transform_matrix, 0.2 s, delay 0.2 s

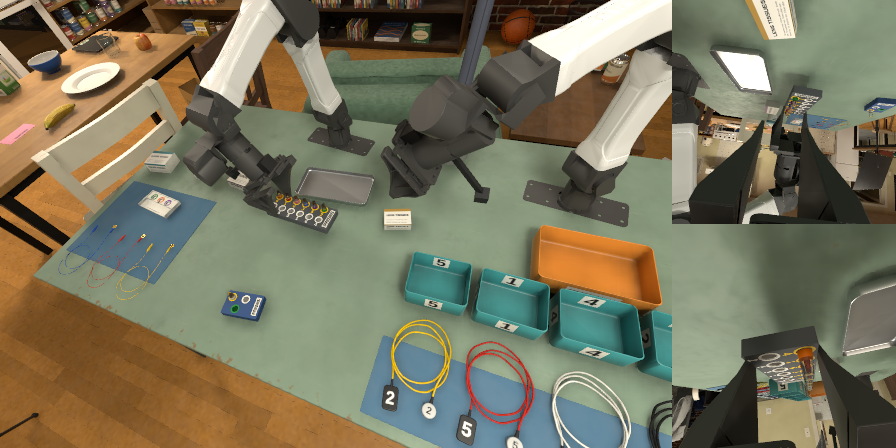R 367 -283 857, -5 58 -81, -100 -7 1, 60. L 298 -19 954, 6 -75 -66, 100 6 2, 38. Camera 688 133 1405, -47 -39 -79, -49 86 -13
right matrix: 0.055 -0.997 -0.046 0.367 -0.809 -0.071 0.584 -0.283 -0.586 0.005 -0.810 0.857; gripper: 0.060
left matrix: -0.028 0.998 0.055 0.298 0.664 0.060 -0.745 -0.019 -0.747 0.016 -0.665 0.954; gripper: 0.038

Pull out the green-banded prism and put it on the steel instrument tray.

right matrix: 0.067 -0.996 -0.066 0.344 -0.816 -0.093 0.570 -0.231 -0.574 0.016 -0.819 0.894; gripper: 0.050
left matrix: -0.039 0.998 0.042 0.302 0.667 0.058 -0.742 -0.067 -0.744 -0.001 -0.669 0.951; gripper: 0.028
